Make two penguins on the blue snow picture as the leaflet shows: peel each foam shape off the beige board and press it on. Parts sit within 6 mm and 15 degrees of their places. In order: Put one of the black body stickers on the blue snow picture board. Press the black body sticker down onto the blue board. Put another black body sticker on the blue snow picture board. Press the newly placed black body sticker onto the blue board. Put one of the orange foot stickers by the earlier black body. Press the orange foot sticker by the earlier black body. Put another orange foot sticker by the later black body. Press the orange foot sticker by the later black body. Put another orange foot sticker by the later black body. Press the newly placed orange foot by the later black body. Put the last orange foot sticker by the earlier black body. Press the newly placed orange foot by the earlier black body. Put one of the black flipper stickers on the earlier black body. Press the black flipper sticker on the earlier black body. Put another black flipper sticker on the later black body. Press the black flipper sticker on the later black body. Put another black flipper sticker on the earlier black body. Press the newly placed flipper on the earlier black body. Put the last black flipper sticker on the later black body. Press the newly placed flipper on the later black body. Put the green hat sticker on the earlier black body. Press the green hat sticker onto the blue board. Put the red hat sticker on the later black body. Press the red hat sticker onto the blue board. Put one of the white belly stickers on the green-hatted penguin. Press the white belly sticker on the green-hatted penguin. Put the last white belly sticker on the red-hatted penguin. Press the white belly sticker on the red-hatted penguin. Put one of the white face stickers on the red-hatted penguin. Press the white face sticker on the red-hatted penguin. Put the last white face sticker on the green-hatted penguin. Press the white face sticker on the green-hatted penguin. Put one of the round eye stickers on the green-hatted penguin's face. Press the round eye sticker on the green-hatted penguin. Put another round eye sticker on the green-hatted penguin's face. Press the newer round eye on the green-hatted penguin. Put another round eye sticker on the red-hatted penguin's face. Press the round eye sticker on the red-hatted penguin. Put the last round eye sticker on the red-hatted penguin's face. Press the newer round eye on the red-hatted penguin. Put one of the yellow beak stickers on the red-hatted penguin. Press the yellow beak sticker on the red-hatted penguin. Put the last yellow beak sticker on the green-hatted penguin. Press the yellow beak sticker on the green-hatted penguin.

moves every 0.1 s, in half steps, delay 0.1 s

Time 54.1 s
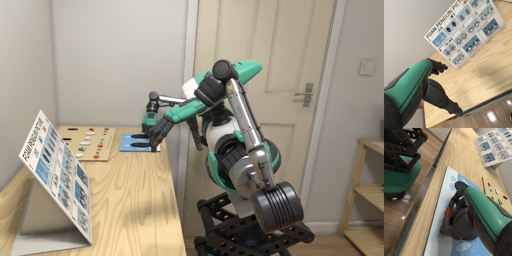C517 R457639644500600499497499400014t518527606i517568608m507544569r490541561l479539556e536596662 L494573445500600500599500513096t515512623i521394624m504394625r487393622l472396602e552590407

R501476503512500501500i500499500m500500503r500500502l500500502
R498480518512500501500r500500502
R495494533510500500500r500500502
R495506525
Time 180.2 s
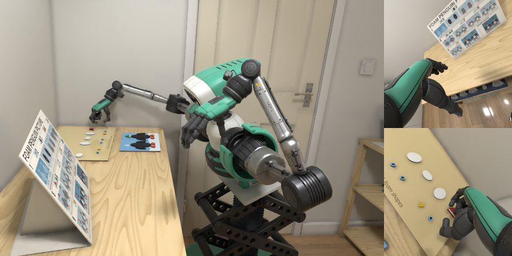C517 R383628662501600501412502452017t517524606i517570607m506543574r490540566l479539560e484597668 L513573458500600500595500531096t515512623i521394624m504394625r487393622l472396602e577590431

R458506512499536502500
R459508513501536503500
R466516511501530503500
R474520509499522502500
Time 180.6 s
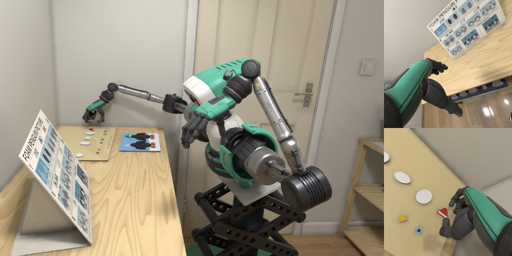C517 R375630664500600500404500473017t517524606i517570607m506543574r490540566l479539560e480596666 L513573458500600500595500531096t515512623i521394624m504394625r487393622l472396602e577590431

R486514503500512500500
hold
hold
R502498501
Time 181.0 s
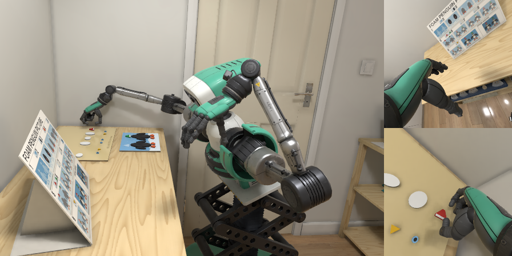C517 R372632665500600500402500481017t517524606i517570607m506543574r490540566l479539560e478596665 L513573458500600500595500531096t515512623i521394624m504394625r487393622l472396602e577590431

R502502501
R500514500501498503500
R499526497
R499526497
R501522498
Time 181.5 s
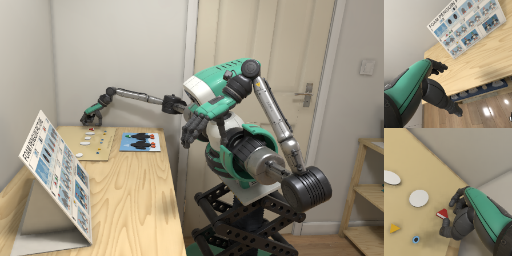C517 R372635665499600500402499480017t517524606i517570607m506543574r490540566l479539560e479597666 L513573458500600500595500531096t515512623i521394624m504394625r487393622l472396602e577590431

R500516500
R500510500
hold
hold
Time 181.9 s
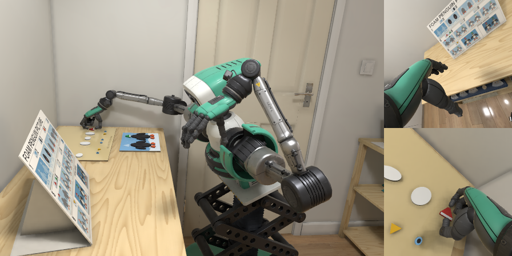C517 R372639664499600500402499480017t517524606i517570607m506543574r490540566l479539560e479598666 L513573458500600500595500531096t515512623i521394624m504394625r487393622l472396602e577590431

hold
Rt501505500i501495500
Rt501510500i501489500
Rt500502500i500499500l500500499
Rt500502499i500499499m500500497r500500497l501500498
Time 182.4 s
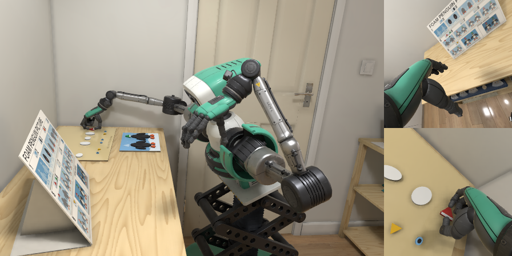C517 R372639664499600500402499480012t517528607i518566608m506543574r490540566l479539560e479598666 L513573458500600500595500531096t515512623i521394624m504394625r487393622l472396602e577590431

Ri500499498l501500497
Rt500503499i500497499m500500497r500500497
Rm500500497r500500497l500500497
R502496501m500500497r500500497
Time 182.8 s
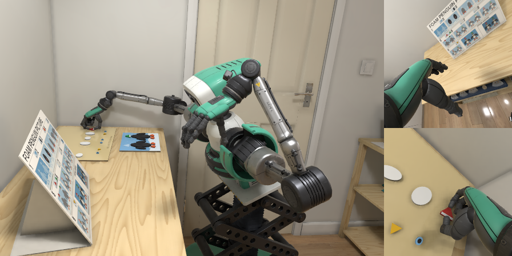C517 R372639664499600500402499480011t517529606i517566607m506544571r490540563l479539557e479598666 L513573458500600500595500531096t515512623i521394624m504394625r487393622l472396602e577590431

R502494501t500503499m500500497l500501498
R500492500i500497499m500500497r500501498l500501498
R500490500
R500488500m500501498l500501499
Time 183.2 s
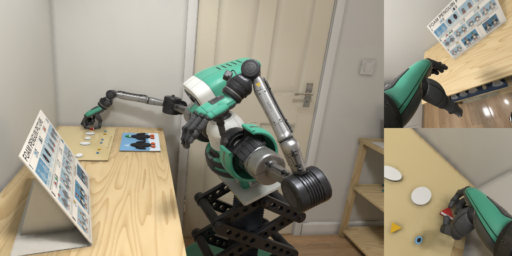C517 R372638664499600500402499480010t517529606i517566607m507544567r490540560l479540554e479598666 L513573458500600500595500531096t515512623i521394624m504394625r487393622l472396602e577590431

R505482493r500501499
R512472479
R525466459500502500500
R537466435
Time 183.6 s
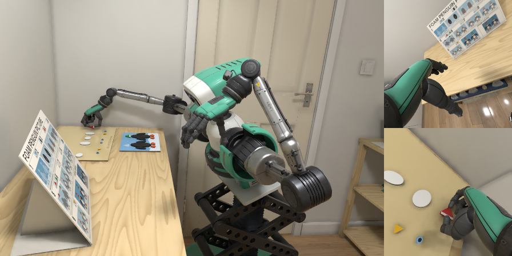C517 R373634662499600500402499480010t517530606i517565607m506545565r490541559l478541553e480597666 L513573458500600500595500531096t515512623i521394624m504394625r487393622l472396602e577590431

R547474421500502500500
R551482414500502500500
R551490414500502500500
R550494413498502499500
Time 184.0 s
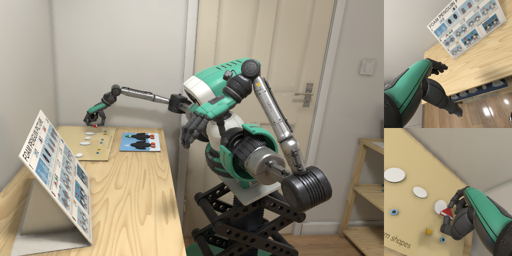C517 R382629647498600501402498481010t517530606i517565607m506545565r490542558l478541553e488596671 L513573458500600500595500531096t515512623i521394624m504394625r487393622l472396602e577590431

R551496414498504499500
R552498412
R552504412499502497500
R550510413499502497500
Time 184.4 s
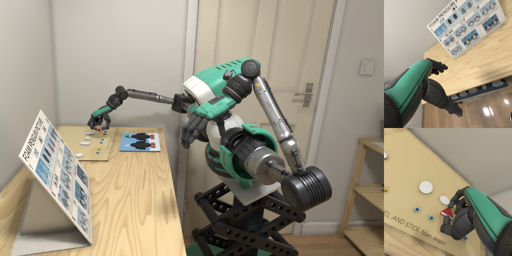C517 R393628628498600500401498484010t517530606i517565607m506545565r490542558l478541553e492596673 L513573458500600500595500531096t515512623i521394624m504394625r487393622l472396602e577590431

R542516424
R533522445
R521520466
R509510487500502500500
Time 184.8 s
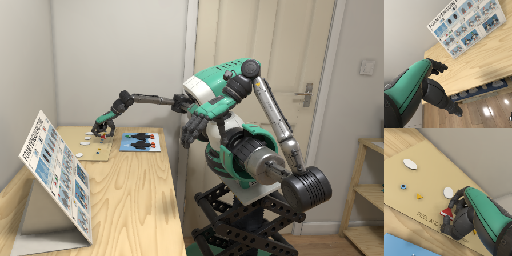C517 R402631612498600500401498485010t517530606i517565607m506545565r490542558l478541553e491596672 L513573458500600500595500531096t515512623i521394624m504394625r487393622l472396602e577590431

hold
R500500500498500499500
R500498500
hold
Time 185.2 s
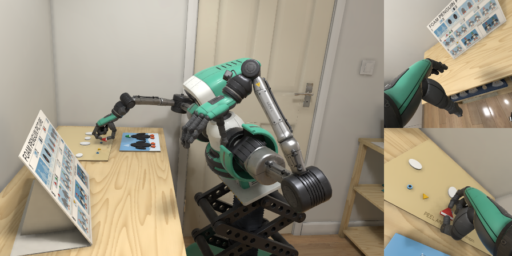C517 R403632611499600500401499485010t517530606i517565607m506545565r490542558l478541553e491596672 L513573458500600500595500531096t515512623i521394624m504394625r487393622l472396602e577590431

hold
hold
B499501500
B491502500
B476505500
